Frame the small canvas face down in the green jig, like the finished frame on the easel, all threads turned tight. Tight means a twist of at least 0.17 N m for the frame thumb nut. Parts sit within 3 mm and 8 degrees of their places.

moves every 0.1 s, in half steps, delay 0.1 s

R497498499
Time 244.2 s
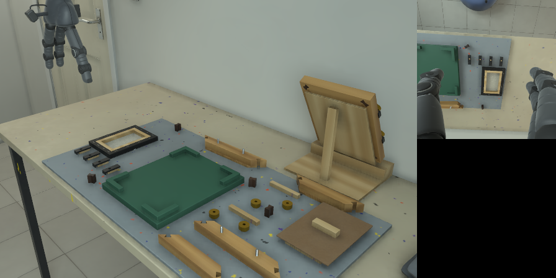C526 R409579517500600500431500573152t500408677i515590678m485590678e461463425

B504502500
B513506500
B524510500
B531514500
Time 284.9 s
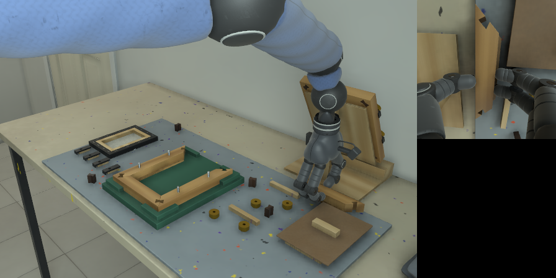C526 R569649474505600505427507432028t500472658i515522660m485523659e507517386

R497484499t500512495i500490496m500490496
R493456497m500489496
R489418490i500490496
R474402469
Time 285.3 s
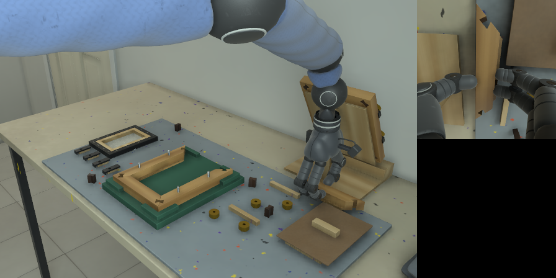C526 R568643473505600505427507432026t500473658i515522660m485522659e508511383

R448420442497500499500e503448425
R420452446
R396478484
R384496529
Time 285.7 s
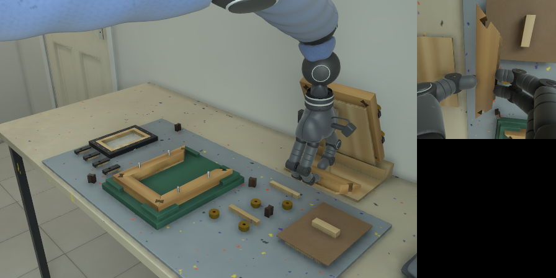C526 R556629464506600504427507432026t500473658i515522660m485522660e508503367

R386500563496500500500
R392500580e496502573
R395498585497500499500e492498580
R397496582e490498576
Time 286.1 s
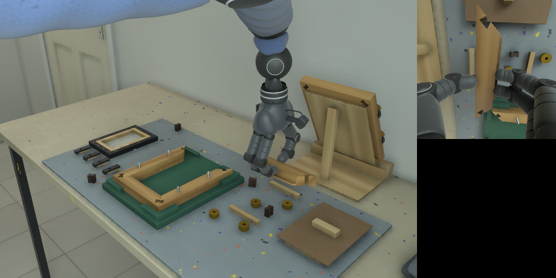C526 R533630477507600502427506432026t500473658i515522660m485522660e507502378

R397496582
R399496583497500499500
R399500583
R403508583
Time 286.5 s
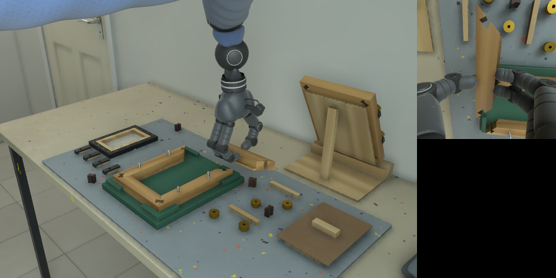C526 R512629495508600501427506432026t500473658i515522660m485522660e504502396

R409524574e478520586
R430534557500498500500
R458536531
R483528510
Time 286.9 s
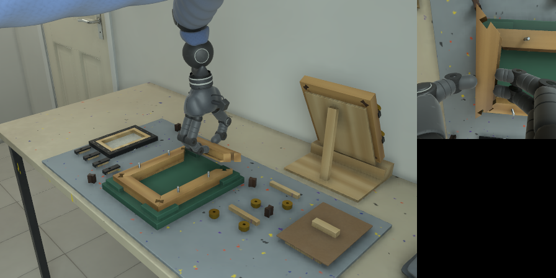C526 R496636509508600500427506431026t500473658i515522660m485522660e500506410

hold
hold
hold
hold
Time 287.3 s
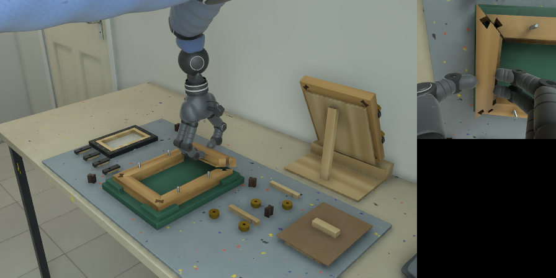C526 R495638509508600501428506431026t500473658i515522660m485522660e500507410

hold
R497498499
R493500497502500499500
R490500495503498498500
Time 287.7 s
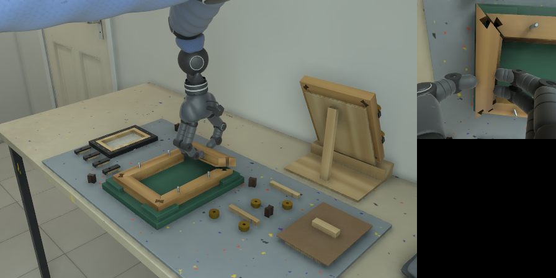C526 R495639509508600501428506431026t500473658i515522660m485522660e501508410

R489500493503496498500
R490500492
R491502494
R495504496
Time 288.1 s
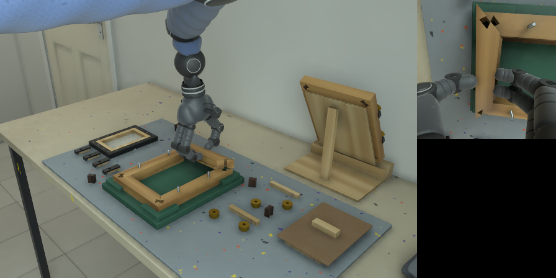C526 R493639508509600503429508430026t500473658i515522660m485522660e501508408

R497506499
R497508499
R496506500
R495502503500504500500
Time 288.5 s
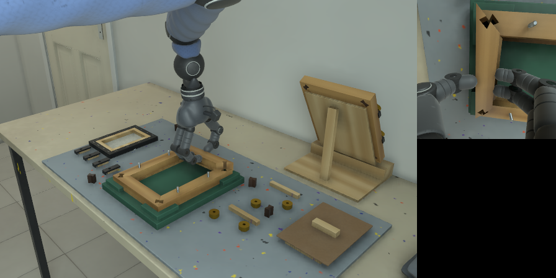C526 R493641508509600503429508430026t500473658i515522660m485522660e501509408

R493502504500506500500
R494504501503504501500
R497504499504500502500
R499504498505500504500
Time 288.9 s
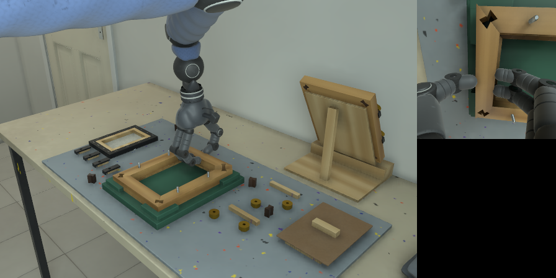C526 R492643508508600503427508432026t500473658i515522660m485522660e502511407

R502504499505500504500
R500504500
R498502501
hold
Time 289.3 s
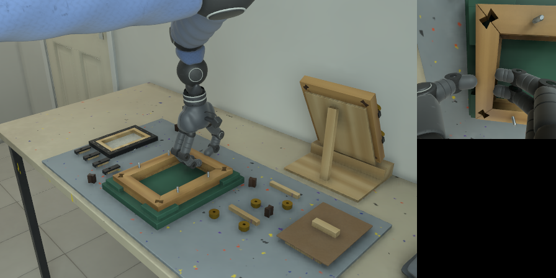C526 R493644508506600506427508432026t500473658i515522660m485522660e503512405

hold
R497500499t500507497i500494498m500493497
R497502499500500500500t500501500i500499500m500499500
Rt500499500i500501500m500501500
R499498498t500498500i500503500m500502500
R499490498t500497500i500504500m500503500
R494478499t500494501i500508500m500507500
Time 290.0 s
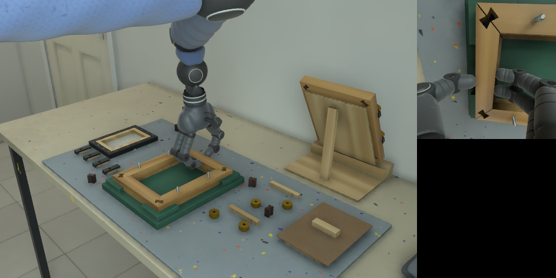C526 R493644508506600506427508432031t500471658i515524660m485524660e503512405

R473452498t500495500m500507500
R446434493498500501500t500499500i500504500m500505500e498464497
R412442486e497468502
R381468482497498502500e493484516
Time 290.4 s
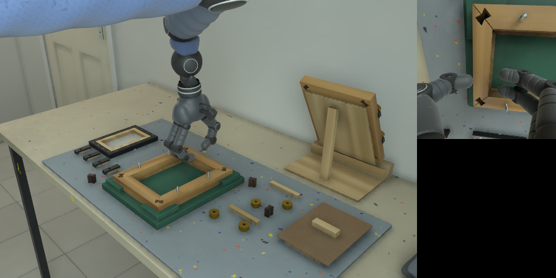C526 R486634507505600506427508432042t500466659i515531660m485531660e502506404

R367488478495498503500e490500530
R364498478495500503500e489504535
R363500479495500503500
R362500477495500503500
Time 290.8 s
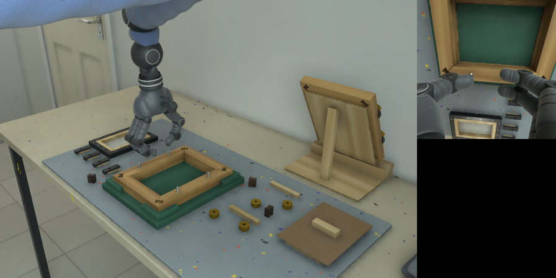C526 R458632502504600504427506432041t500467659i515531660m485531660e500505411

R362502477496500505500
R367508478496500505500e478516556
R380528480495498503500e475528562
R395548482495498503500e474546561
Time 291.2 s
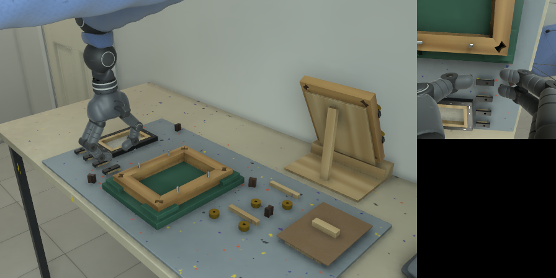C526 R433633498502600502427503432041t500467659i515531660m485531660e496507420

R432554488e485546537
R469544495
R492524498
hold
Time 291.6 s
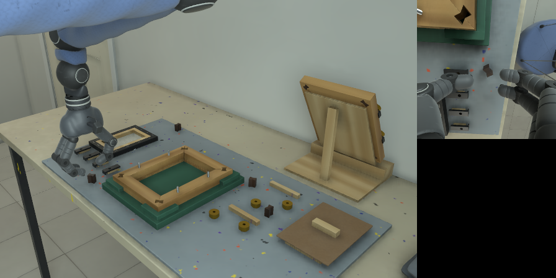C526 R418643495501600500427501431041t500467659i515531660m485531660e492515430

hold
hold
R497510499500498500500t500511500i500491500m500492500
R497522499t500513500i500488500m500488500
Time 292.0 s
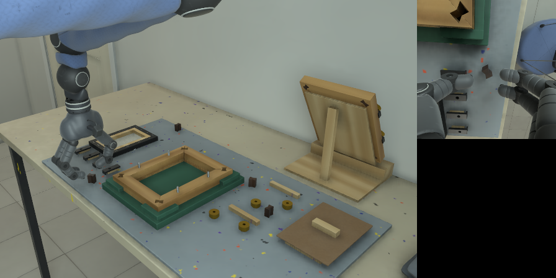C526 R418645495501600500428500431037t500470659i515529660m485530660e492516430

R496522498501498502500t500501500i500497500m500496500
R497514499t500501499i500499499m500499499
Rt500498500i500496500m500497500
Rt500502500i500495500m500495500
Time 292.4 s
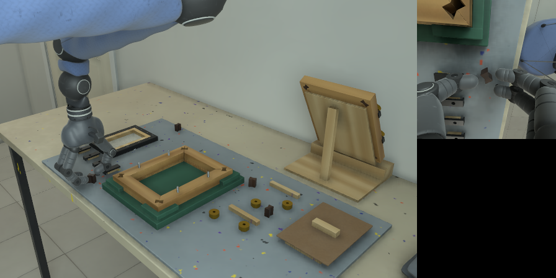C526 R418649495500600500428500430026t500475658i515523660m485524660e492519430

R498498501t500504500
Rt500503499i500498499m500499499
Rt500507497i500495498m500496498
Rt500499500i500499500m500499500
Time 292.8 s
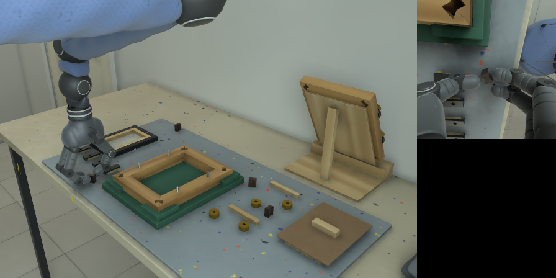C526 R418649495500600500429500430018t500479658i515518660m485519659e492520430

Rt500501500i500498500m500498500
Rt500503501i500496501m500497501
Rt500504501m500496501
Rt500504501i500496501m500496501
Rt500504500i500495500m500495500
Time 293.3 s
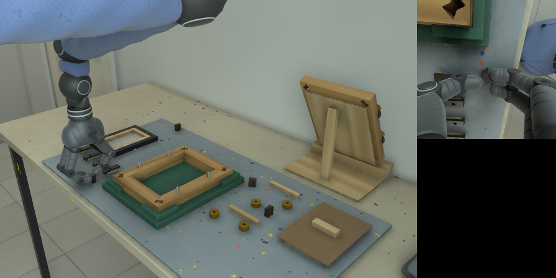C526 R418649495500600500428500430008t500483658i515513660m485515660e492520430

Rt500504500i500495500m500495500
Rt500504500i500495500m500495500
Rt500499500i500499499m500499500
Rt500501498i500498498m500500499
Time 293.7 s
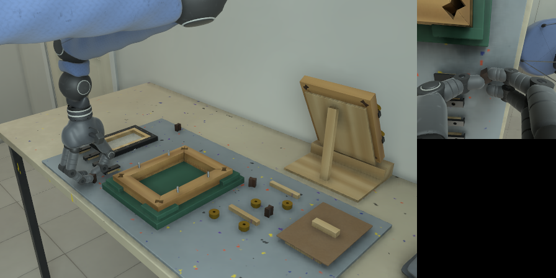C526 R418649495500600500428500430001t500486659i515510661m485509660e492520430

Rt500503497i500496497m500499498
Rt500505497m500498498
Rt500504498
R497494499t500504498i500495498m500498500
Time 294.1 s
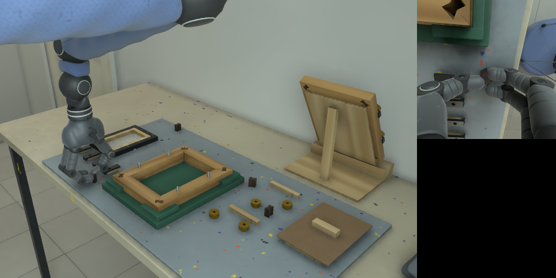C526 R418649495500600500428500430001t500486658i515510660m485508658e492520430

R497486499
R506460494500498500500
R522426482500496500500
R546416460499492498500e529436433
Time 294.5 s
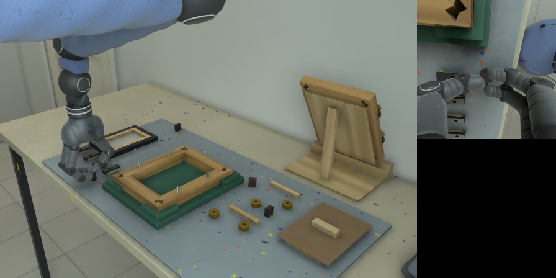C526 R419643494500600500429500429000t500486658i515510660m485507658e494514426

R575438438497490499500e539448403
R594466424498488501500e548470375
R601486420498486501500e545486367
R601498420500486500500e536494370
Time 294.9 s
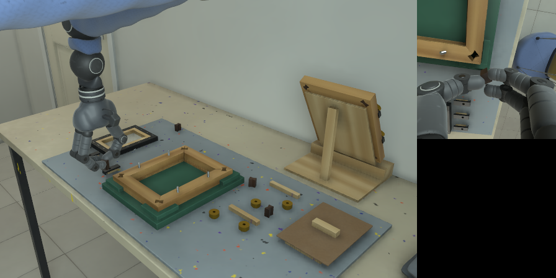C526 R433633483500600500434500425000t500486658i515510660m485507658e501506409

R599500421499486498500e529496372
R597500422499486498500e524498370
R594504424499486498500e516504377
R577510439499490498500e510508402
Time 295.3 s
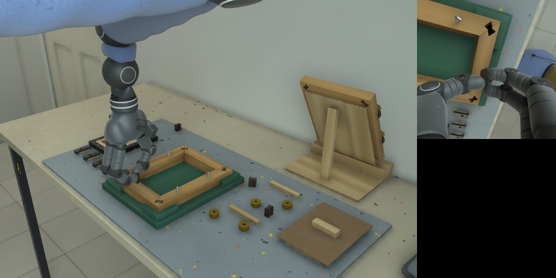C526 R458633464500600500443500418000t500486658i515510660m485507658e508505375

R550518460499494498500e506512438
R523516481499496498500
R507506493
hold
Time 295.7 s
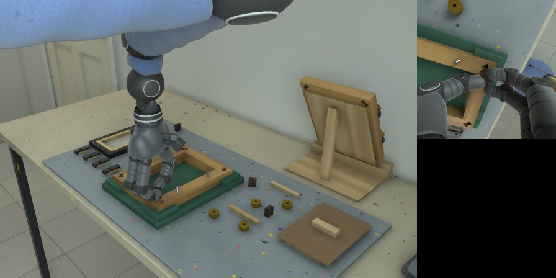C526 R468636456500600500447500415000t500486658i515510660m485507658e509507367

hold
R496498500
R497500499498500501500
R498502501497500502500
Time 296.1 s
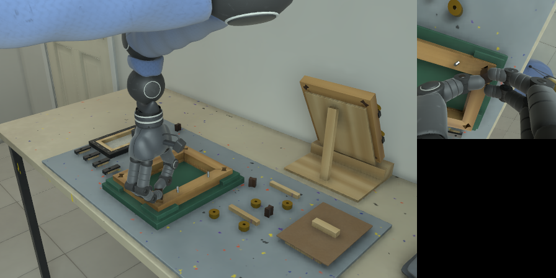C526 R468637456500600500447500415000t500486658i515510660m485507658e509507367

R498504501
R496504500
R496504500
R497506499
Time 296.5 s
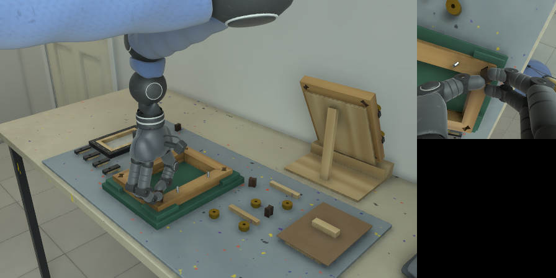C526 R468638456499600498447498415000t500486658i515510660m485507658e509507368

R497508499
R497510499
hold
Rt500503499i500494497
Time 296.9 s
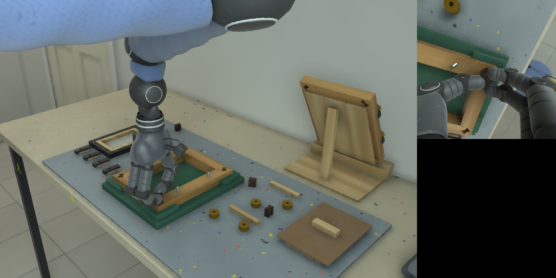C526 R468640456499600498447498415000t500486658i515510661m485507658e509509368

hold
R497498499
hold
Rt500502499i500497498
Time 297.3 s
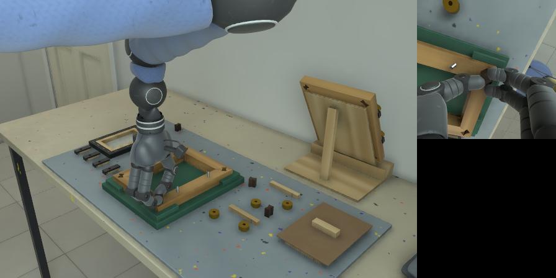C526 R468640456499600498447498415000t500486658i515510661m485507658e509509368

Rt500500499i500501500
Rt500498500i500502500m500502500
Rt500497500i500503500m500504500
Rt500496500i500504500m500505500
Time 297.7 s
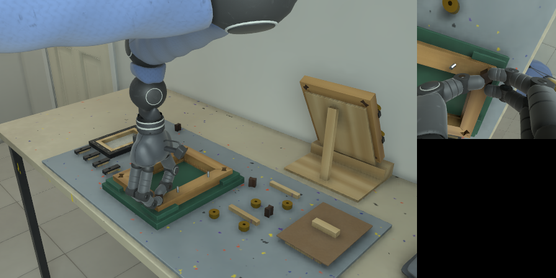C526 R468640456499600498447498415001t500485658i515512661m485507658e509509368

Rt500495500i500507500m500509501
Rt500497500
Rm500506501
hold
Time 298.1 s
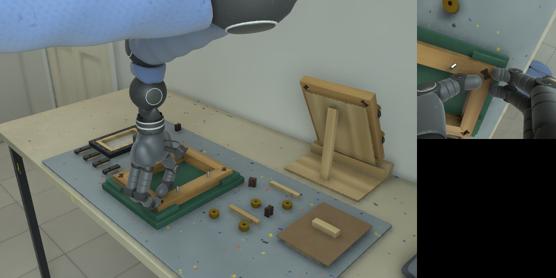C526 R468640456499600498447498415014t500480658i515518661m485515659e509509368

Ri500500499
hold
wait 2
R497486502
R497474511500498500500
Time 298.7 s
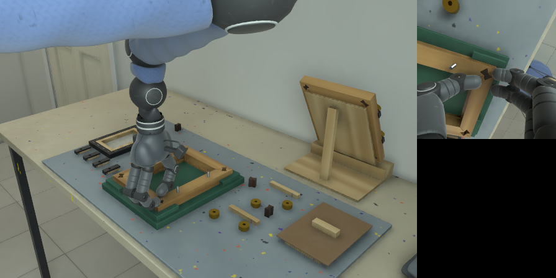C526 R468640456499600498447498415016t500480658i515518660m485518660e509509368

R498464546500490500500
R499462583500480500500e492476571
R499472613500476500500e486476600
R499486625500474500500
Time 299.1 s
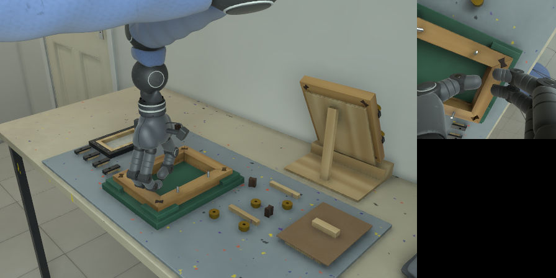C526 R468633471499600499458498409016t500480658i515519660m485518660e507504382

R498494628502472499500
R499496625502472499500
R501496624502472499500
R500496627502472499500e464502609
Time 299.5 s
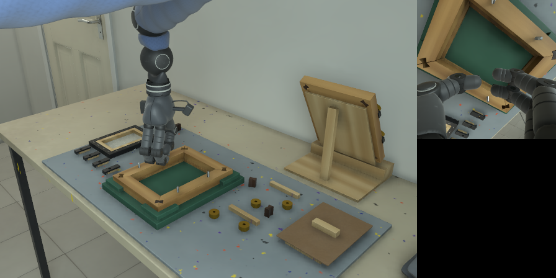C526 R469633498499600498477498403016t500480658i515519660m485518660e502503406

R500496627503472498500e458498608
R498496628503472498500
R500496627503472498500
R500498627502472499500
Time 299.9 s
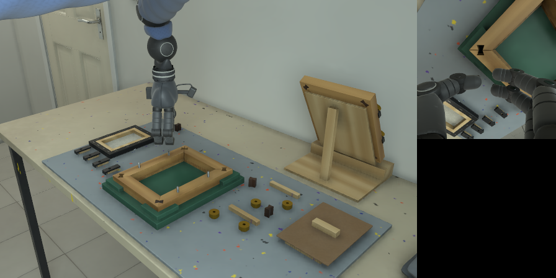C526 R469633526499600498498498400016t500480658i515519660m485518660e491503429

R501498624502474499500
R499498625503474498500
R500500627503472498500
R501506624503472498500
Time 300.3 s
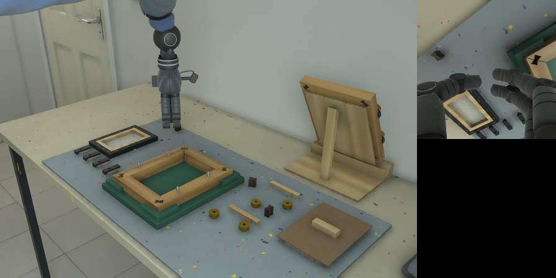C526 R469633552499600499518499402016t500480658i515519660m485518660e476505452

R501526612503476498500
R501544593503478498500
R501550558502486496500
R501540525502494496500
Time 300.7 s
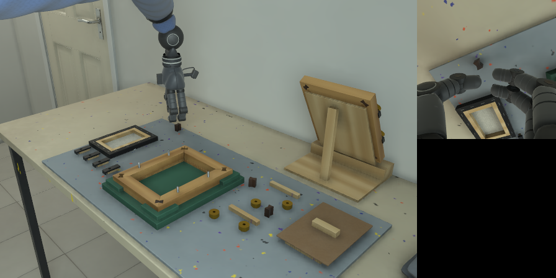C526 R470641572499600499533499406016t500480658i515519660m485518660e460514470

R502522503
R501506497
R498500497502500499500
hold
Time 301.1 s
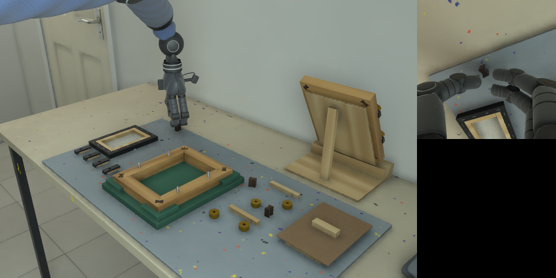C526 R470644573500600500534500406016t500480658i515519660m485518660e459516471

hold
hold
R496500505
R496502509
R498510508
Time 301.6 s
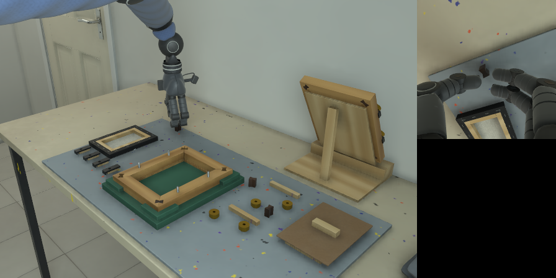C526 R470645574500600500534500406016t500480658i515519660m485518660e458517471

R499518503
R499520498
R497514499
R497506499
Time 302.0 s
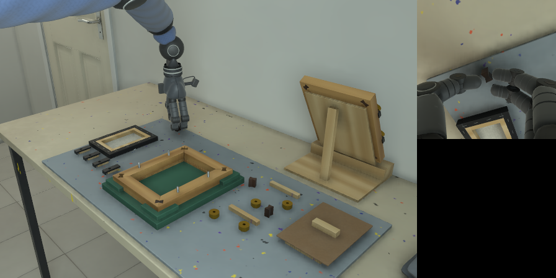C526 R470649574500600500534500406016t500480658i515519660m485518660e457520472

hold
hold
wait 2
Rt500505500i500495500m500496500
hold
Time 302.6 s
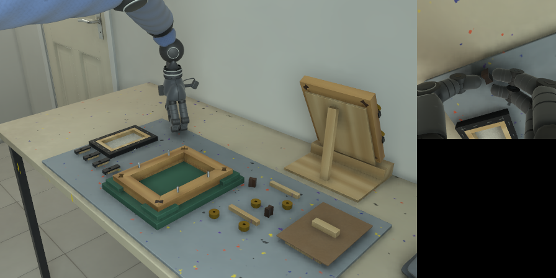C526 R470649575500600500534500406015t500480658i515518660m485518660e457520472

Rt500504500i500495500m500496500
Rt500503500i500495500m500496500
Rt500503500i500495500m500496500
Rt500503500i500495500m500496500
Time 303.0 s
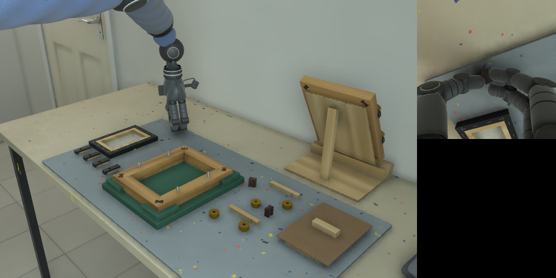C526 R470649574500600500534500406003t500486658i515512660m485512660e457520472

Rt500498500i500501500m500495500
Rt500498500
Rt500502499i500498499m500500499
Rt500505498i500495498m500500499
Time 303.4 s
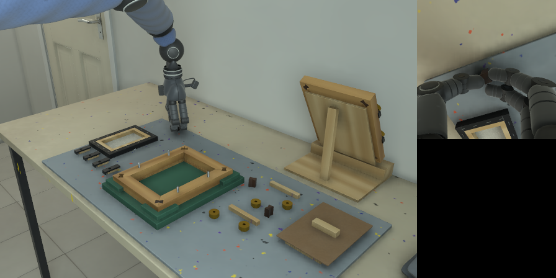C526 R470649574500600500534500406003t500485659i515512660m485508660e457520472

Rt500506498i500494498m500499499
hold
R497494499t500504498
R497486499i500494497
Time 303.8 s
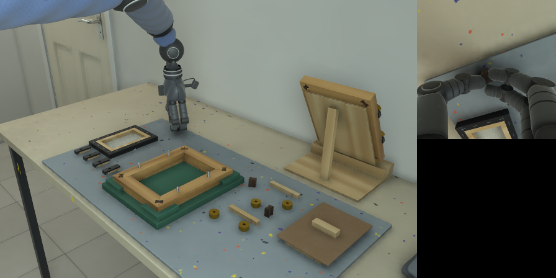C526 R470649575500600500534500406000t500487659i515511661m485507659e457520472

R503462486500496500500
R513430464500490500500
R528422434500484500500e557426444
R540444405498478501500
